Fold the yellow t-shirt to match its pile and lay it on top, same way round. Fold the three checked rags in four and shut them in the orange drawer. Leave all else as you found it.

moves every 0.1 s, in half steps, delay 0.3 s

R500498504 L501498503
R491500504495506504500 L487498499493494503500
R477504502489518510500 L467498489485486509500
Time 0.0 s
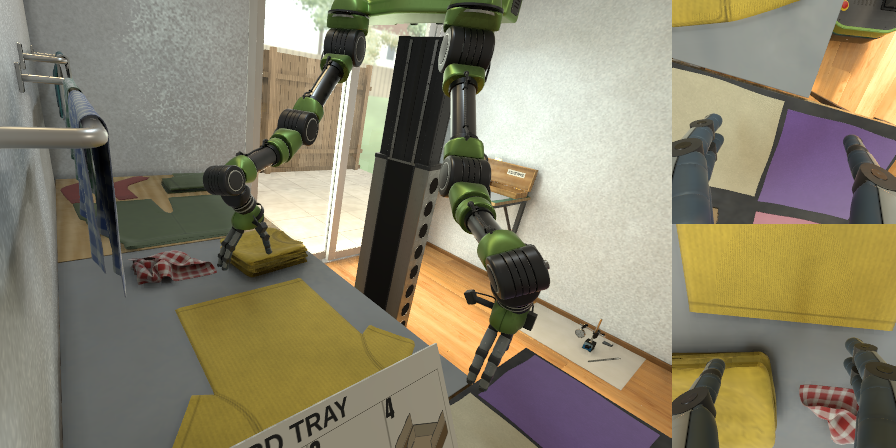C521 R448613472500600500432500426126t500425646i512574647m488574647e471530534 L588614391500600500568500573126t500575645i512426647m488426647e579539463

R466506502484528514500 L447496483477480514500
R460506503482532514500 L437494480472476518500
R458502507482534514500 L433492482471474520500
R460500511480534513500 L435488483473472521500
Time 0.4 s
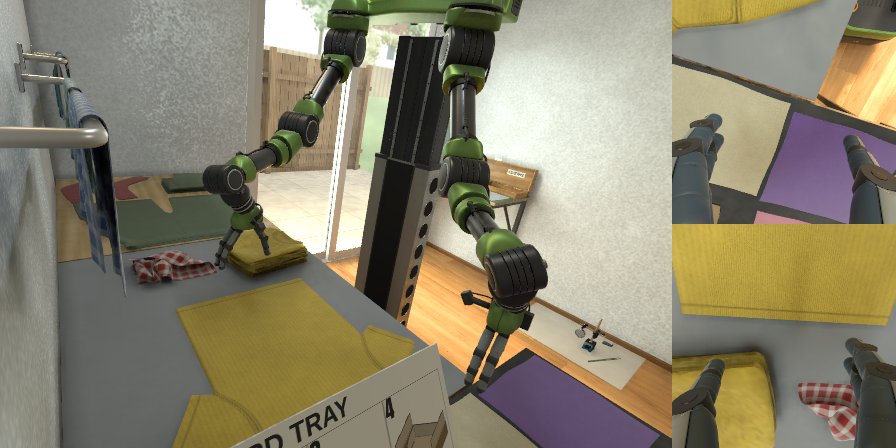C521 R445614472496600496427494432126t500425646i512574647m488574647e471533537 L584614389496600494563507577126t500575645i512426647m488426647e579540465

R461496513480536513500 L436484486476472520500
R463492514480536513500 L437482487479472522500
R466488516481536512500 L435480490481472523500
R466484521481536512500 L436476493481472523500
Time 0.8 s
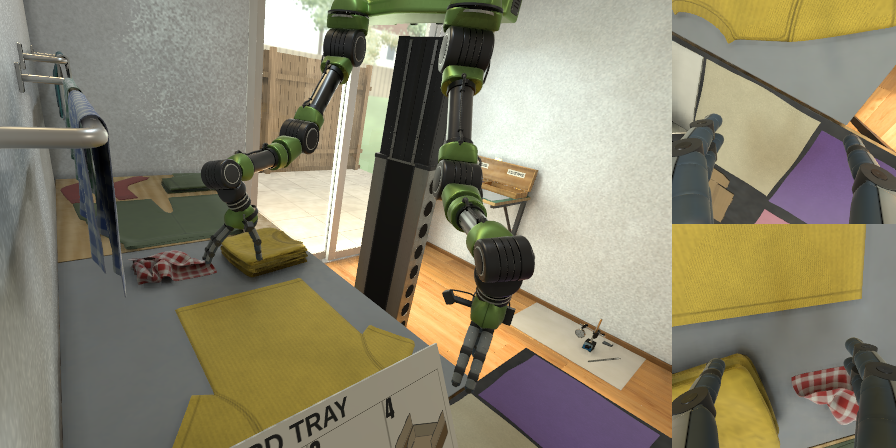C521 R438615473486598487416481449126t500425646i512574647m488574647e472540546 L573612385488597477548526583126t500575645i512426647m488426647e577544470

R471480524479536511500 L437472496482472524500
R471478527479536511500 L438470501484472525500
R475474529479536508500 L439466504487472528500
R475470532480536506500 L439464507489472529500
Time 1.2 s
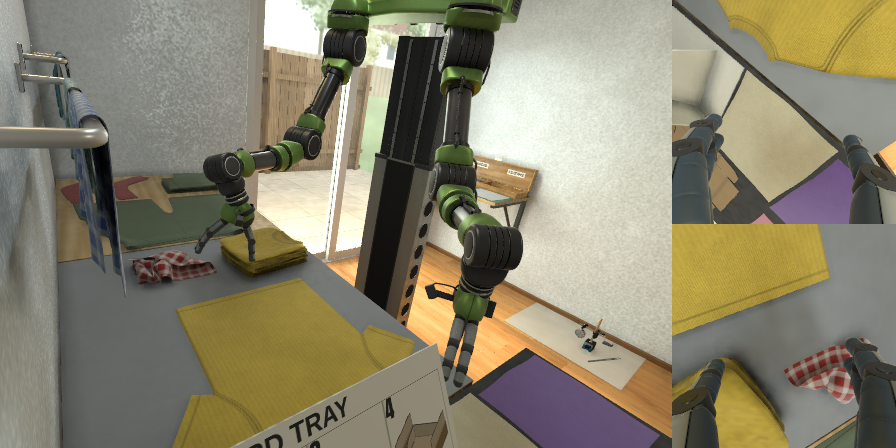C521 R432612475476595480409471471126t500425646i512574647m488574647e474546555 L562609383481591464530541586126t500575645i512426647m488426647e576547475

R479466534480536506500 L440462509491472530500
R482464536479536503500 L440462512494474529500
R485462538479536503500 L441458515494474529500
R486458541477536502500 L443456519496474528500
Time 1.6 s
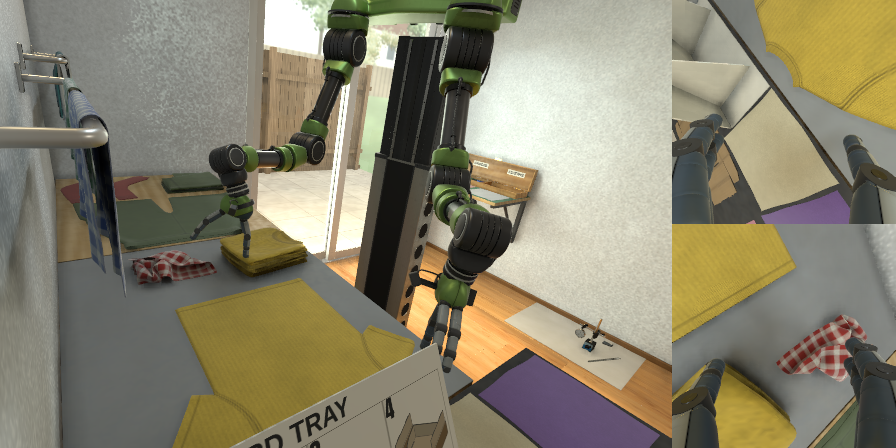C521 R427608480467591475407465494126t500425646i512574647m488574647e478551564 L551603383474585454508550586126t500575645i512426647m488426647e576550480

R490456543477536502500 L443454523498476529500
R493452545477534502500 L444454529501476532500
R496450547478534501500 L445452531503478533500
R501446548477534500500 L445452534506478532500
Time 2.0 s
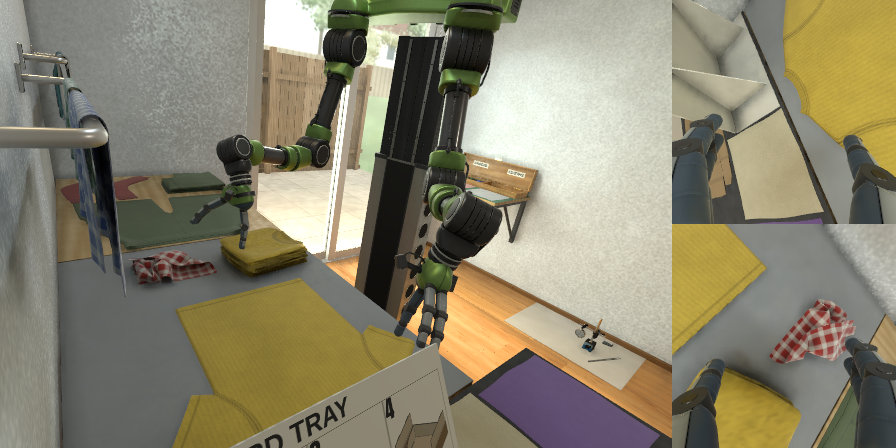C521 R425601486460587472408464518126t500425646i512574647m488574647e483555574 L541596386468579447487551585126t500575645i512426647m488426647e575552485

R502444549478534498500 L448448538506480532500
R506440551476532497500 L448448541509482531500
R508438552476532497500 L451446545510484532500
R512436552474532496500 L451446547513484532500
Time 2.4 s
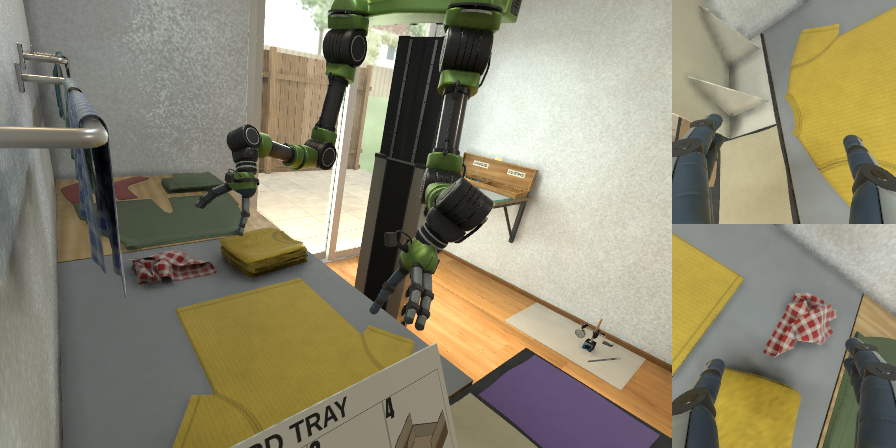C521 R424592493455584469414468541126t500425646i512574647m488574647e489558583 L532588391462574445467545583126t500575645i512426647m488426647e575554491

R515432552474532496500 L453444553515486533500
R518430554474530496500 L452444557516488531500
R523428554474528496500 L454442561518490532500
R525426554474528493500 L455442564519492531500
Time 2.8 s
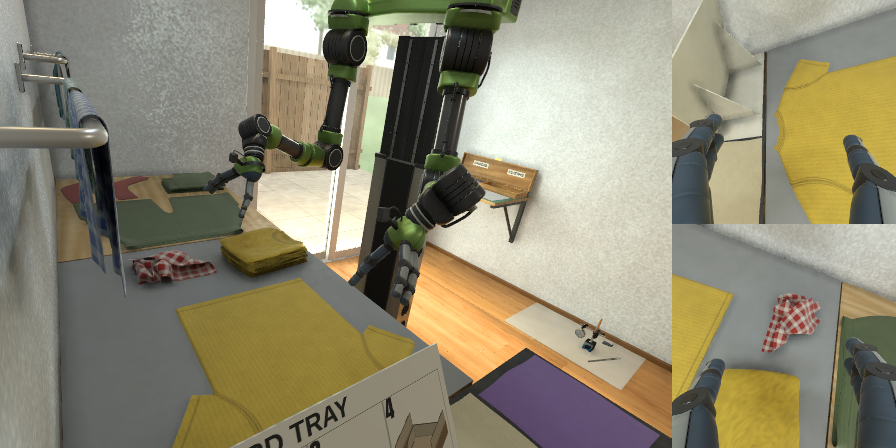C521 R426581502451580466423478560126t500425646i512574647m488574647e496559592 L523579399454570446451531582126t500575645i512426647m488426647e576556496

R527422555474528493500 L457440568520492532500
R530420554472526492500 L460440572521494530500
R524434544478520493500 L470450559518496523500
R516460527486512496500 L484468537512500515500
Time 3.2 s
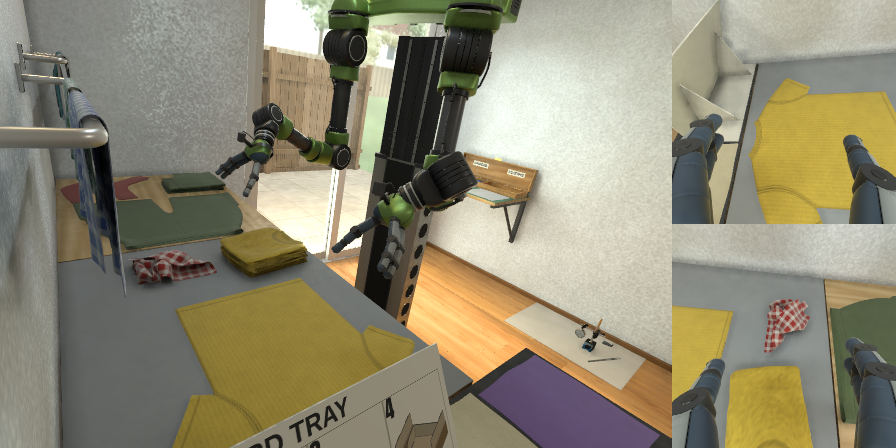C521 R430569510448577463434490574126t500425646i512574647m488574647e504559600 L515569409445567450443513581126t500575645i512426647m488426647e576557502

hold
hold
hold
hold
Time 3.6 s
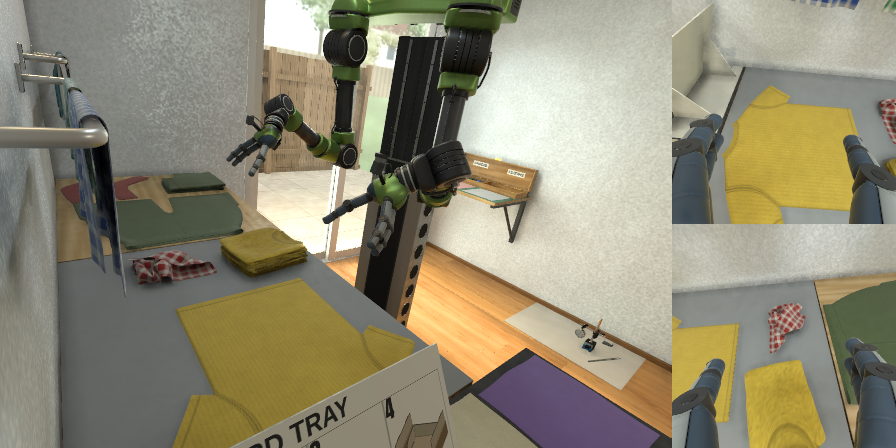C521 R433560516446574460441500580126t500425646i512574647m488574647e509558604 L511563417439565455441500580126t500575645i512426647m488426647e577558505

R502498504
hold
R503498507
R503498507 L502498504
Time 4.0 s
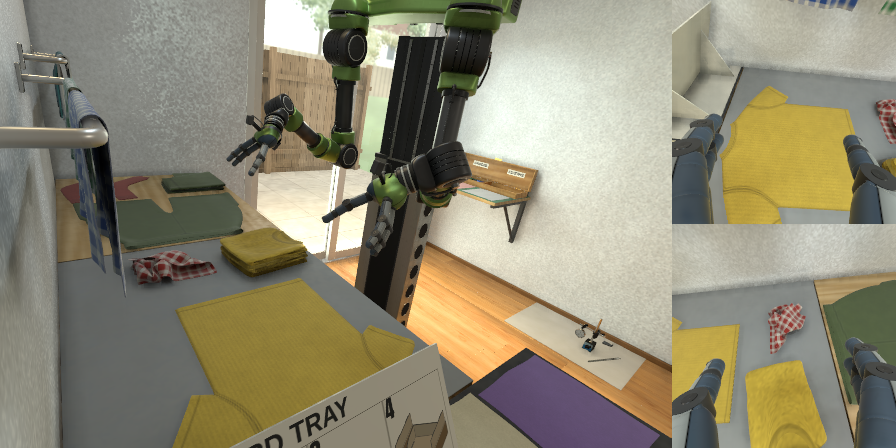C521 R433561516446574460441500580126t500425646i512574647m488574647e509558604 L511563416438565455441500581126t500575645i512426647m488426647e577558505

hold
hold
R501498503
hold
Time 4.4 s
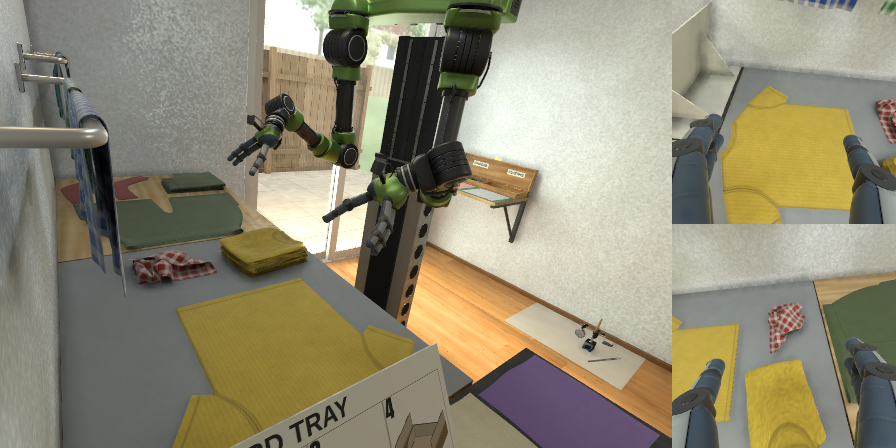C521 R433560516446574460441500580126t500425646i512574647m488574647e509558605 L511563417438565455441500581126t500575645i512426647m488426647e577558505

hold
R507510507501508494500t500506500i500494500m500494500 L502520523510490495500t500493500i500507500m500507500
R517524511504514486500t500512500i500488500m500488500 L503542544521480489500t500488500i500512500m500512500
R524534515506518480500 L505558564528474485500t500488500i500512500m500512500
R526536519507520478500t500511499i500490499m500490499 L509560569530470483500t500489500i500511500m500511500
R526536519507520478500t500511500i500489500m500489500 L511558573530470483500t500489500i500511500m500511500
R527536517507520478500t500511500i500489500m500489500 L514556572528470485500t500489500i500511500m500511500
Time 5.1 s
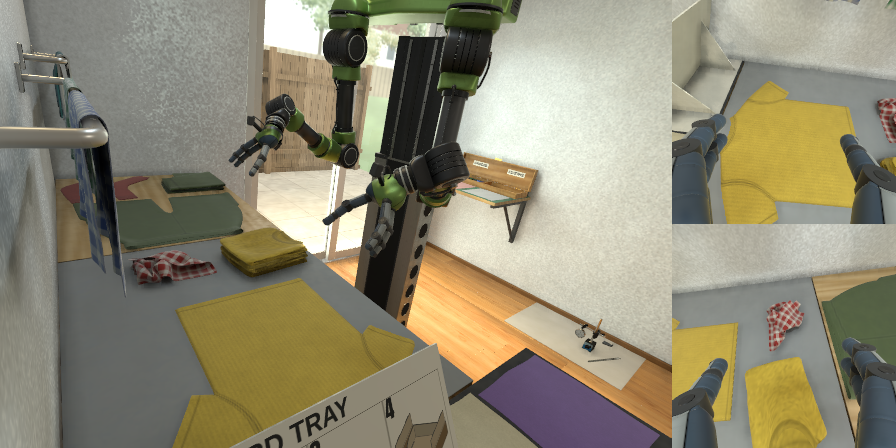C521 R435563517448577464445502583115t500433646i512565647m488565647e510558606 L512567420444570456436497576114t500567646i512435647m488435647e578559511

R528534515506520480500t500512500i500488500m500488500 L515552573528470485500t500489500i500511500m500511500
R528534515506520480500t500511500i500489500m500489500 L520550574527470486500t500489500i500511500m500511500
R527532517506520480500t500511500i500488500m500488500 L521544575527470486500t500489500i500511500m500511500
R529532518506520480500t500512500i500488500m500488500 L523542576525470487500t500489500i500511500m500511500
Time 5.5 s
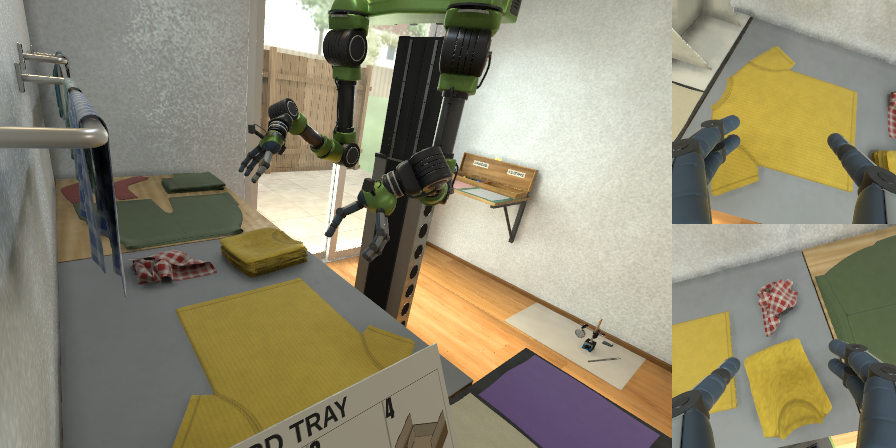C521 R439569520455585473455505589090t500446646i512553647m488553647e511558608 L514578432458582460423491563089t500554646i512448647m488448647e581559521

R530530516506520480500t500512500i500488500m500488500 L525538577525470487500t500489500i500512500m500512500
R530530516504520482500t500512500i500488500m500488500 L526536575522470488500t500488500i500512500m500512500
R530528516504520482500t500512500i500488500m500488500 L529530575522470488500t500488500i500512500m500512500
R530528516504522482500t500505500i500496500m500496500 L529528575521470489500t500496499i500503499m500503499
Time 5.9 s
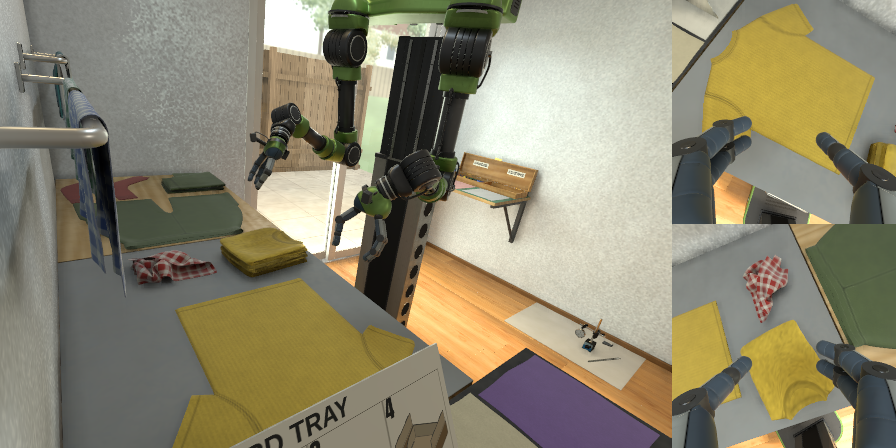C521 R444575523462590480467506594063t500459646i512539647m488539647e513557610 L517586445472590467412490547064t500541646i512460647m488460647e586559531

R530526516504522482500t500509498i500493499m500493499 L531524574521470489500t500485496i500512497m500512497
R530526516504522482500t500504500i500496500m500496500 L530522573520470491500t500497499i500502499m500502499
R531526515503520483500t500508498i500494499m500494499 L531518571518470490500t500487497i500510498m500510498
R531526515503520483500t500518494i500486496m500486496 L532516570517470492500t500503502i500500502m500500502
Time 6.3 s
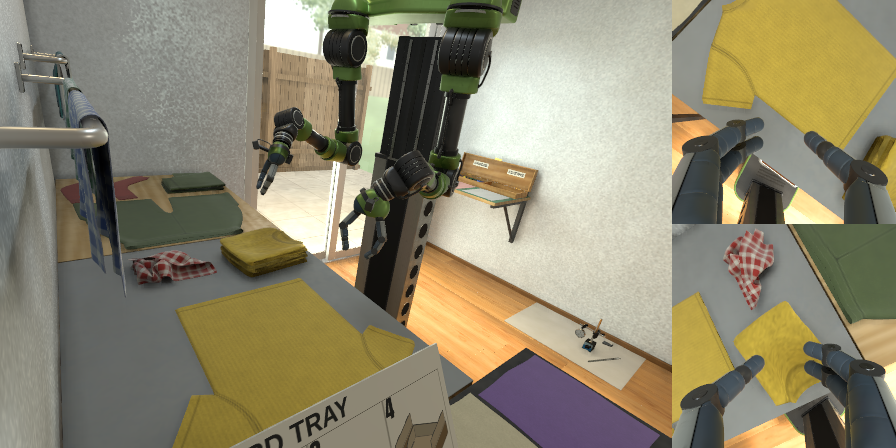C521 R449580525470595487479507598041t500471646i512529647m488529647e514557613 L522591457483596476405491529042t500530646i512471647m488471647e592557540

R531526515503522483500t500503499i500497499m500497499 L533512568514470492500t500495499i500503500m500503500
R531524515503522483500t500509497i500492498m500492498 L534510566514470492500t500505502i500497501m500497501
R529522514505522484500t500491503i500505502m500505502 L534506566513470494500
R529522514504520486500t500492503 L533504563513470494500i500498501m500498501
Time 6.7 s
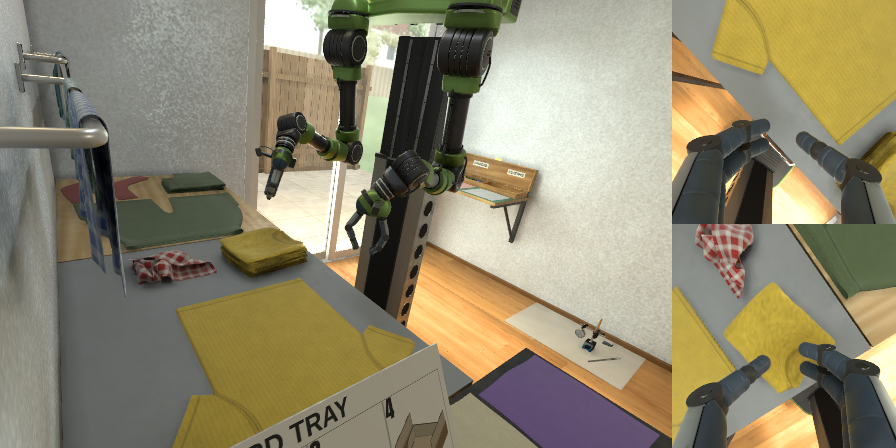C521 R454585528479597492492506599018t500484642i512519645m488519645e515556615 L528595469492598484401494511027t500522644i512477646m488477646e600554547

R529522514504520486500 L533502561512470496500
R529522514502522485500 L532500558511470497500t500501500
R528520513502522485500 L531498555511472497500
R528520513501522487500 L533494554510472499500
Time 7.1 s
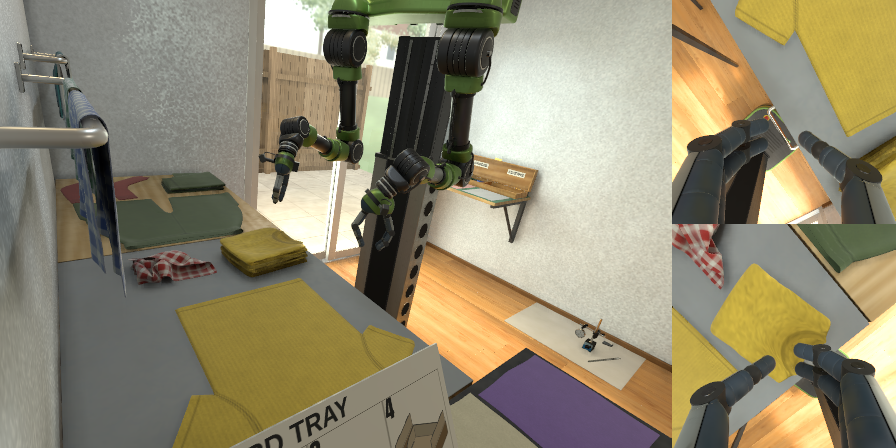C521 R459589530487599497505504600026t500478645i512521646m488521646e515555618 L533596480498600491400498493033t500525645i512475646m488475646e608549553

R529520511503520488500 L532492551510474499500
R529520511503520488500 L530490547507474500500
L520494532504482500500
R510506504500508496500
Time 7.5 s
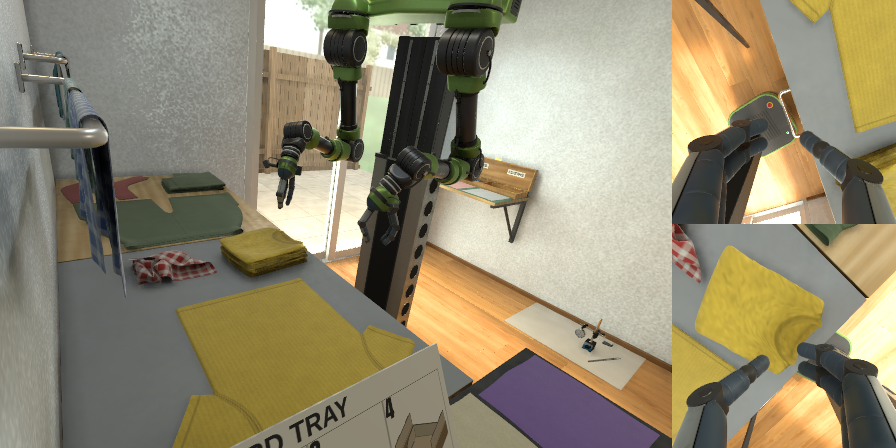C521 R464592532495600499518501598030t500476645i512522646m488522646e516554621 L539595490500600497403500476033t500526645i512475647m488475647e617544557

hold
hold
hold
hold
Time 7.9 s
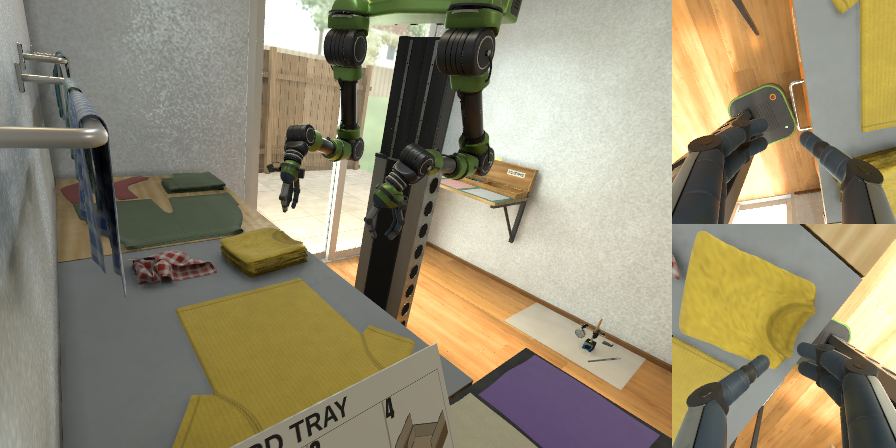C521 R467594534500600501525499597030t500476645i512522646m488522646e516554622 L542594495500600500406500467033t500526645i512475647m488475647e623541558

hold
hold
R499500497 L500500500
L498502499
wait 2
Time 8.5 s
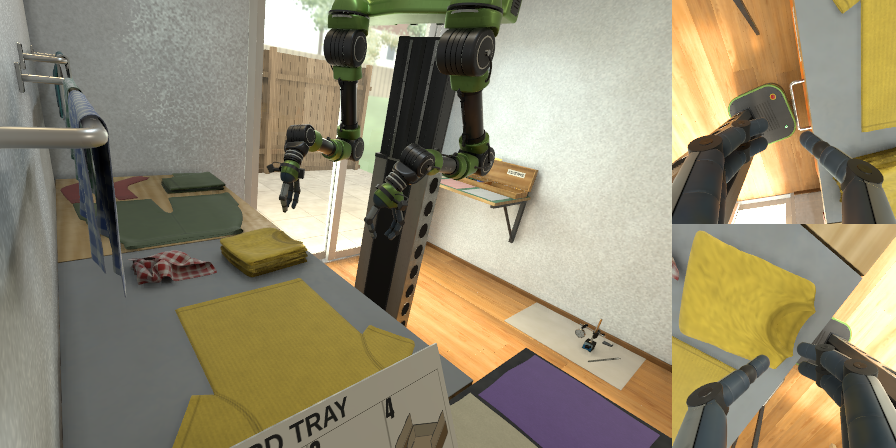C521 R467594533500600501525499597030t500476645i512522646m488522646e516554622 L542594495501600500406500467033t500526645i512475647m488475647e623541558

hold
R500500500
hold
B501502499
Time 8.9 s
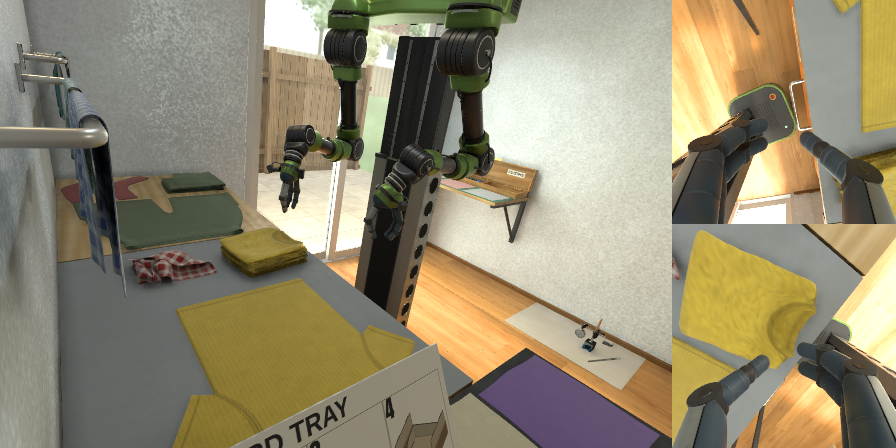C521 R467594533500600501525499597030t500476645i512522646m488522646e516554622 L542595495501600500406500467033t500526645i512475647m488475647e622541558

B504509496
B509519492
B514531488
B518540485
B522549481
B525555478
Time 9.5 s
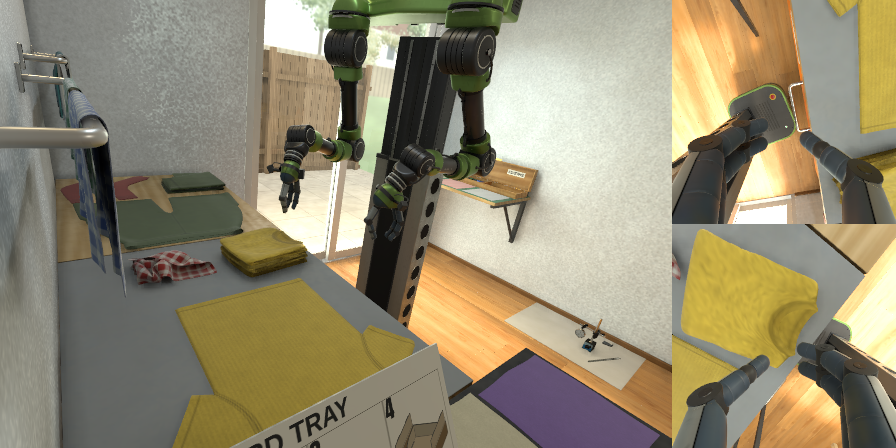C521 R468594530500600500527500596030t500476645i512522646m488522646e520554615 L542594491501600499405500469033t500526645i512475647m488475647e625541550

B527559477
B528560476
B529560476
B527558477
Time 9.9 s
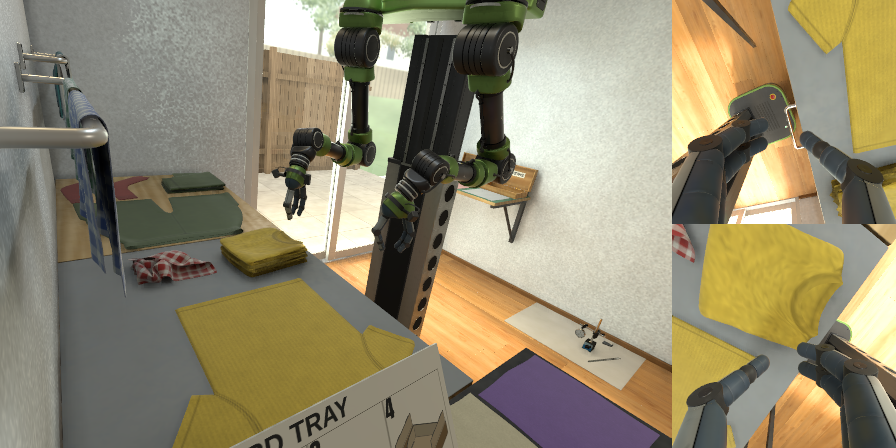C521 R475594513500600501532499595030t500476645i512522646m488522646e532554595 L547595469500600500403500474033t500526645i512475647m488475647e633541522

B525553479
B522547481
B518540484
B513531487
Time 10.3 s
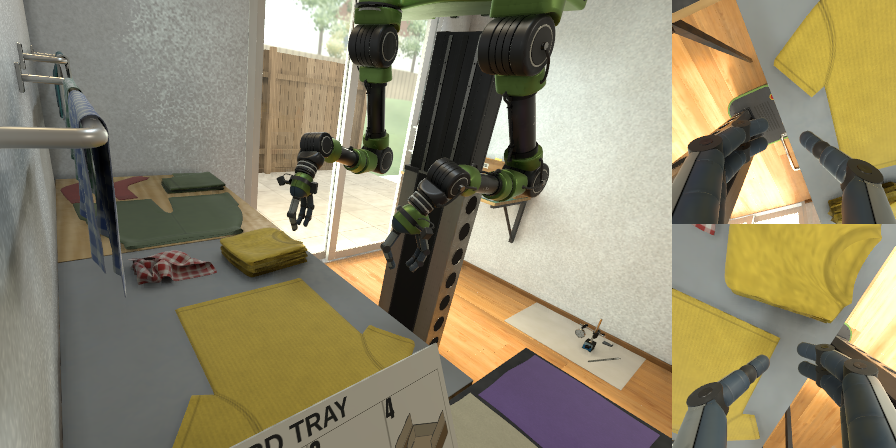C521 R481594492500600501539499592030t500476645i512522646m488522646e543554571 L550595444500600500402500481033t500526645i512475647m488475647e639541492

B509520492
hold
hold
hold
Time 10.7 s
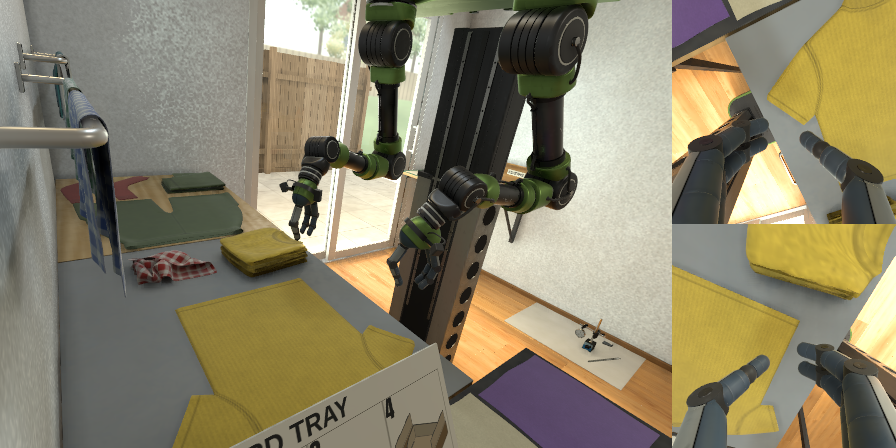C521 R484594479500600501543499590030t500476645i512522646m488522646e549554557 L551595427500600500401500485033t500526645i512475647m488475647e642541474

hold
hold
hold
hold
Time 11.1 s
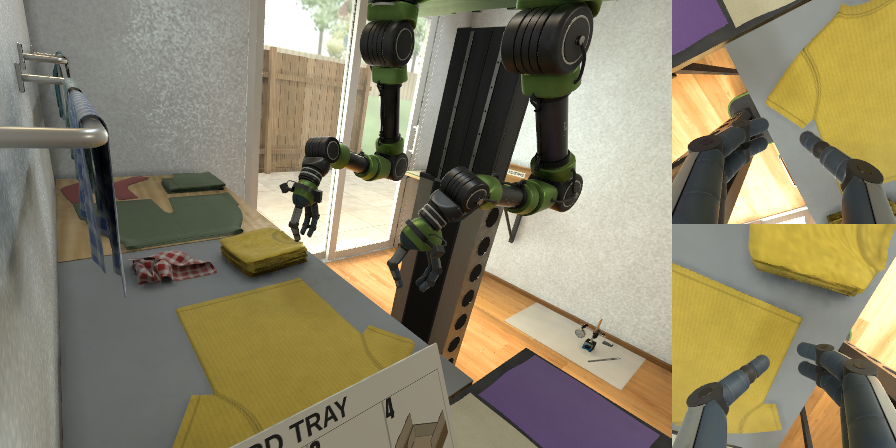C521 R484595480500600501543499590030t500476645i512522646m488522646e549554557 L550594428500600499401500485033t500526645i512475647m488475647e642541475

hold
hold
hold
R499502502 L499502502
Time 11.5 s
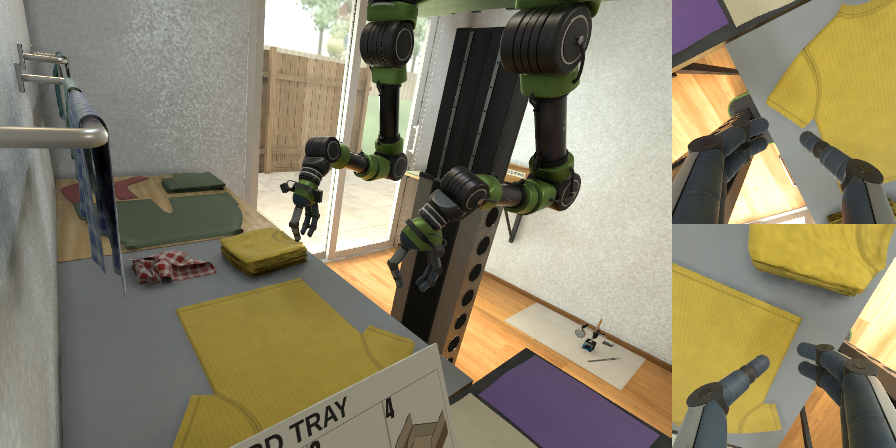C521 R484594479500600501543499590030t500476645i512522646m488522646e549554557 L551595427500600500401500485033t500526645i512475647m488475647e642541475

R500514500e500514500 L500514500e500514500
R501530498e500532500 L501530498e500532500
R501550498e500548500 L501550498e500548500
R500562500e502554501 L500562500e500554500
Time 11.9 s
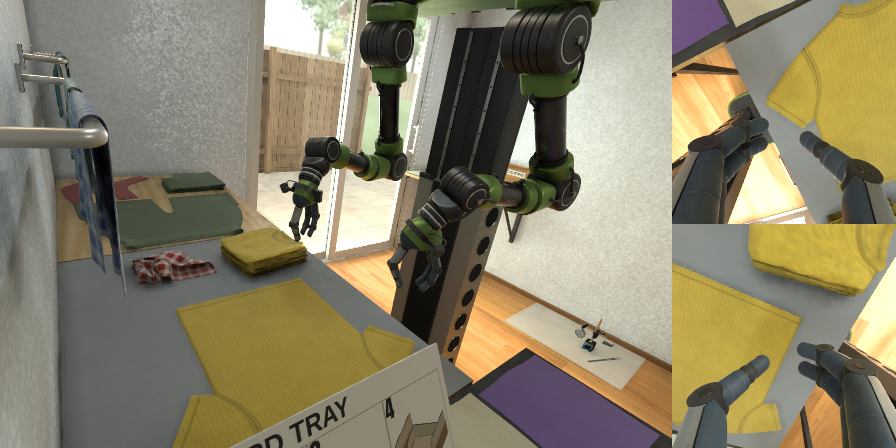C521 R484595479500600501543499590030t500476645i512522646m488522646e549554557 L551595428500600500401500485033t500526645i512475647m488475647e642541475

R499564502e502554501 L499564502e500554500
R501562503e502552501 L499560502e500554500
R502556501e502552501 L502556501e500552500
R502552501e500552500 L502552501e500552500
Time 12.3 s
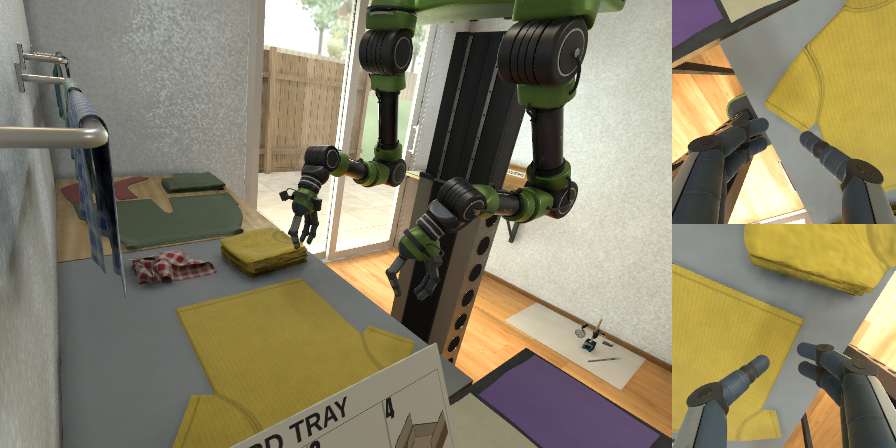C521 R484603479500600501543499590030t500476645i512522646m488522646e549563557 L551603427500600500401500485033t500526645i512475647m488475647e642550475

R500550500e500554500 L502552501e500552500
R500546500e498554499 L500546500e500554500
R500534500e498548499 L500534500e500548500
hold
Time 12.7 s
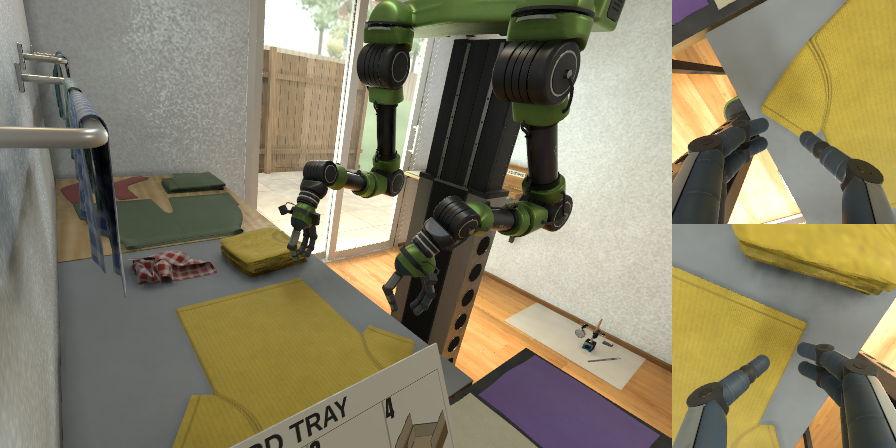C521 R484613479500600501543499590030t500476645i512522646m488522646e549572557 L551613427500600500401500485033t500526645i512475647m488475647e642559475

L500504500
hold
hold
R499518502 L500518500
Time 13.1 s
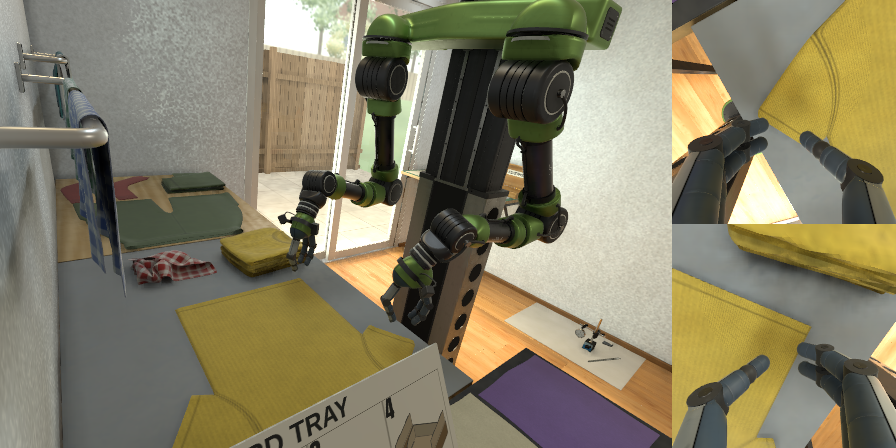C521 R484618479500600501543499590030t500476645i512522646m488522646e549578557 L551618427500600500401500485033t500526645i512475647m488475647e642565475

R500536504 L500536500
R499550506 L500550500
R497554508 L500552500
R497554508 L498552499
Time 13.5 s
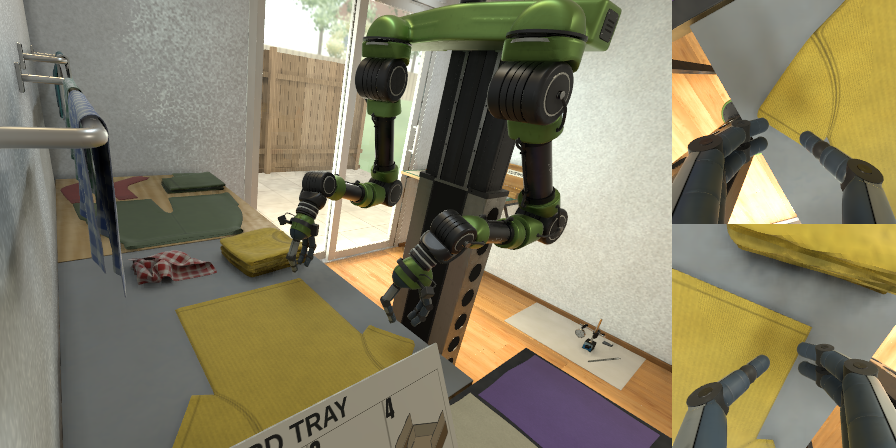C521 R484620479500600501543499590030t500476645i512522646m488522646e549577557 L551620427500600500401500485033t500526645i512475647m488475647e642565475

R499550509497500501500 L498550499
R500536504 L500536500
L502520501
R500506500
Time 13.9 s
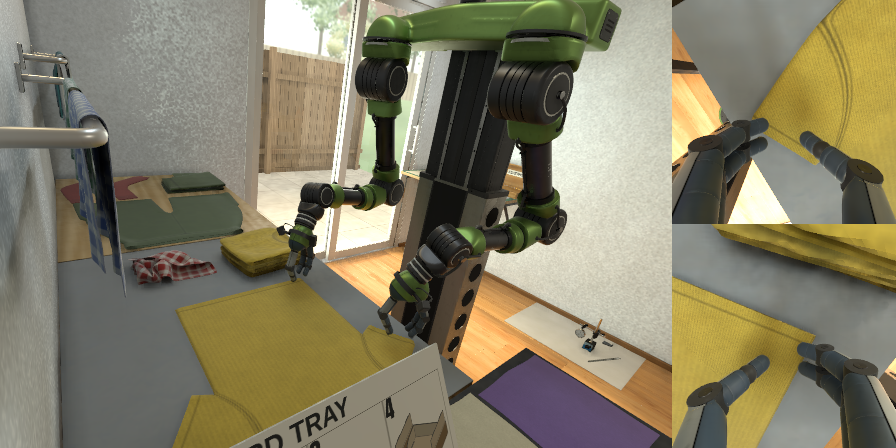C521 R484629480500600501543499590030t500476645i512522646m488522646e551577558 L550629427500600500401500485033t500526645i512475647m488475647e641565474

L502502501502500501500
hold
L500500500
hold
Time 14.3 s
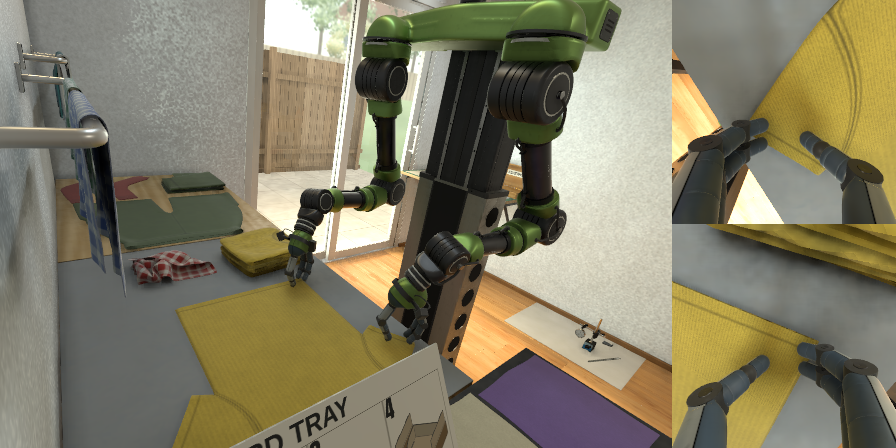C521 R484632481500600500543500590030t500476645i512522646m488522646e552577558 L551632427500600500401500485033t500526645i512475647m488475647e641565474

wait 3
R500502500 L500502500
L500504500
R500504500 L500506500
L500506500
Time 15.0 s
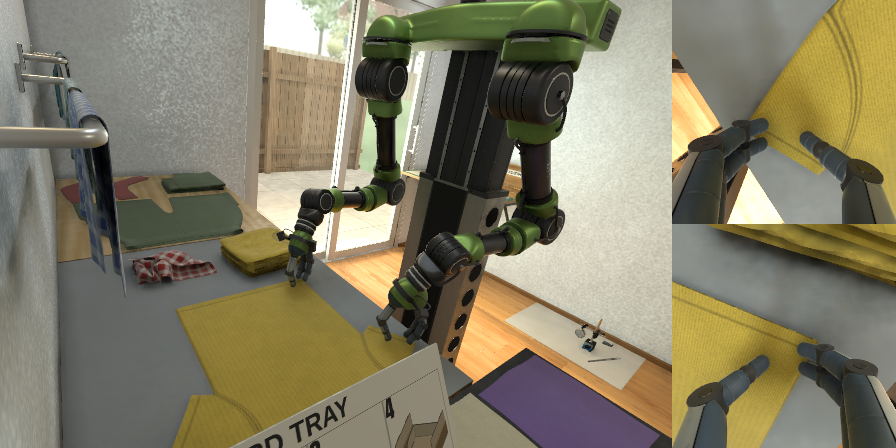C521 R484632481500600500543500590030t500476645i512522646m488522646e552577559 L551632427500600500401500485033t500526645i512475647m488475647e640565475

L500506500
R500502500 L500506500
R500504500 L500506500
R500506500 L500506500
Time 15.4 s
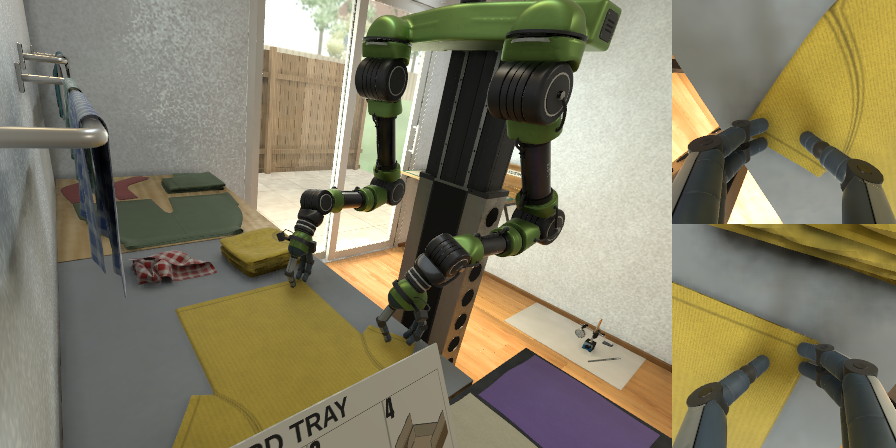C521 R484632481500600500543500590030t500476645i512522646m488522646e552577558 L551633427500600500401500485033t500526645i512475647m488475647e640565475

R500506500 L500506500
hold
R500504500 L500504500
hold
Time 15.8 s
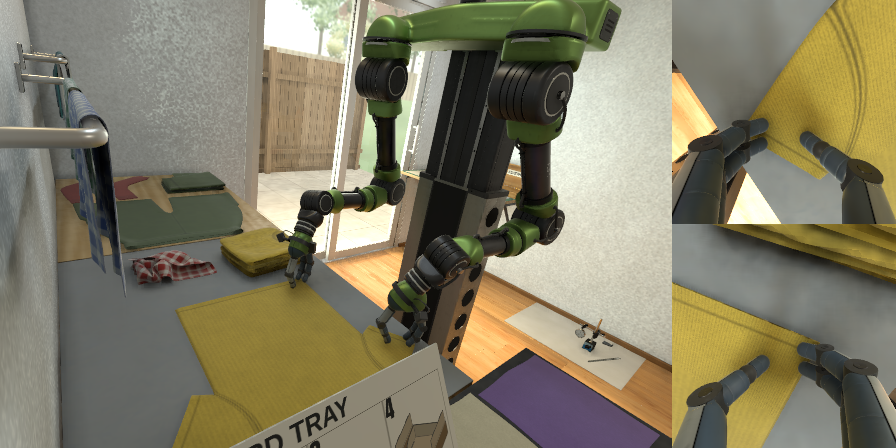C521 R484633481500600500543500590030t500476645i512522646m488522646e552577558 L551634427500600500401500485033t500526645i512475647m488475647e640565475

hold
hold
hold
R500502500
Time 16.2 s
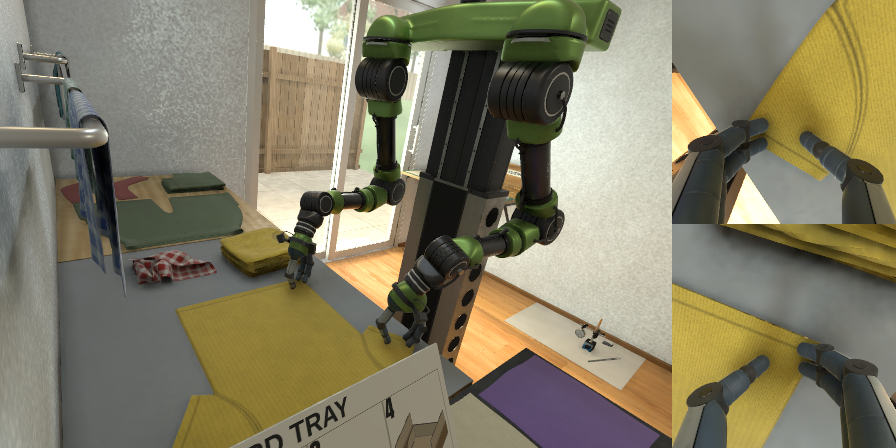C521 R484634481500600500543500590030t500476645i512522646m488522646e552577558 L551634427500600500401500485033t500526645i512475647m488475647e640565475

R500504500 L500504500
R500506500 Lt500501501
R500506500
R500506500 L500506500
Lt500501500
hold
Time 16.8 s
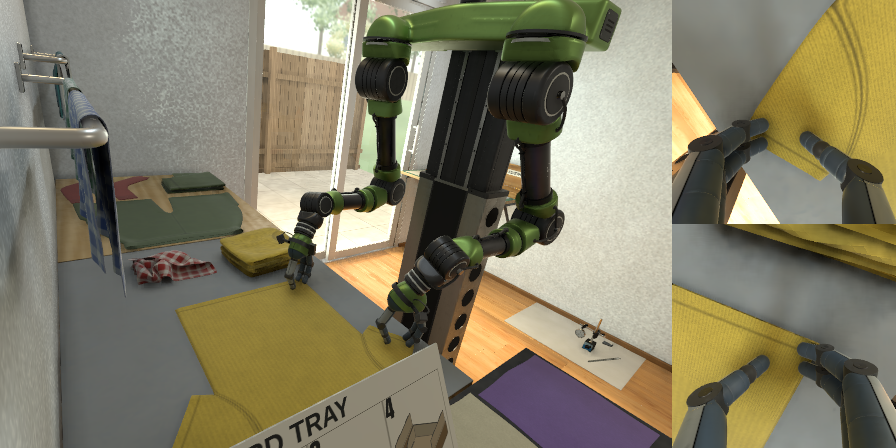C521 R484634481500600499543501590030t500476645i512523646m488522646e552577558 L550634427500600500401500485033t500526646i512475647m488475647e640565475

Ri500501501 L500504500i500499500
Rm500501501 Lt500502500m500499500
L500504500
Li500499500
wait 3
Rt500504500i500497500m500496500 Lt500497500i500503500m500503500
Rt500505500i500495500m500495500 L498506499t500496500i500504500m500504500
R499506497m500495500 L496506500t500496500
R498504496t500505500i500496500m500495500 L496504500t500496500i500504500m500504500
R498504496t500505500i500496500m500495500 L496504500t500496500i500504500m500504500
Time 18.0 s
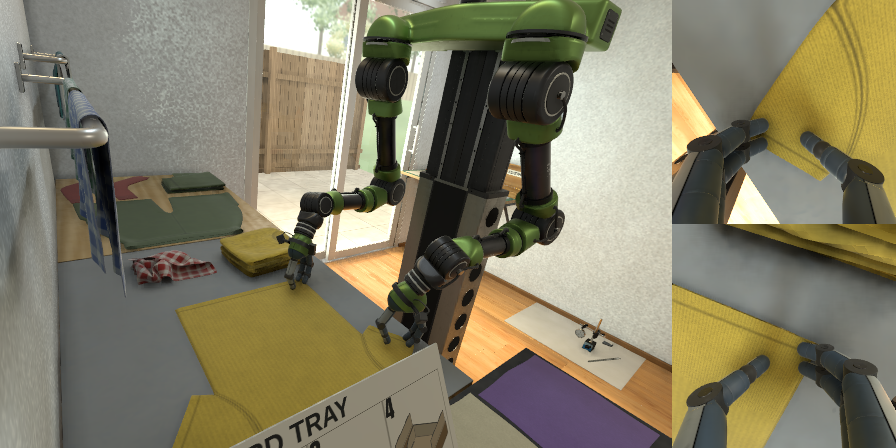C521 R484634481500600500543501590027t500477645i512522646m488521647e551577558 L551634427500600500401500485032t500526645i512476646m488476646e640565475

R498504496i500496500m500495500 L496506500t500496500i500504500
R498506496t500505500i500496500m500495500 L494506499t500496500i500504500m500504500
R498504496t500504500i500496500m500496500 L494504499t500496501i500504501m500504501
R498504496t500504500i500496500m500496500 L494504499t500496501
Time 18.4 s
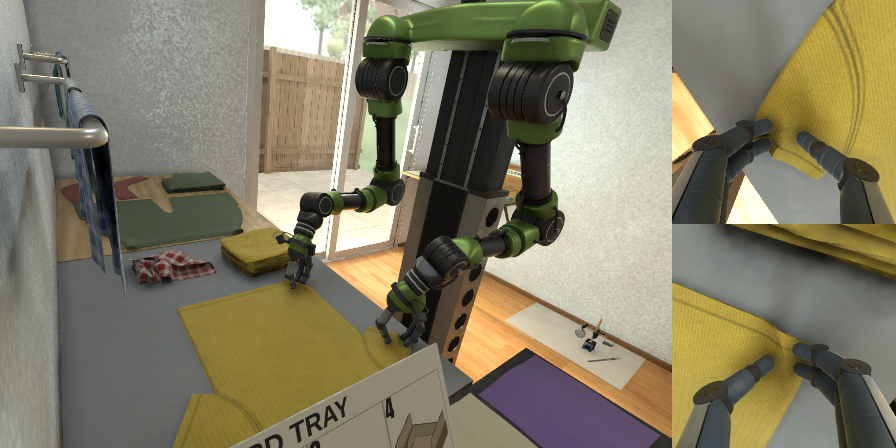C521 R483634480500600499543501590016t500483645i512516646m488515646e551577558 L550634427500600500401500485023t500521645i512481646m488481646e640566474

R498506496t500504500m500496500 L494504499t500496501i500504501m500504501
R498506496t500504500i500496500m500496500 L493506500t500495500i500505500m500505500
R498506496t500504500m500496500 Lt500495500i500505500m500505500
R499506497t500504500i500496500m500496500 L496506500t500495500i500506500m500505500
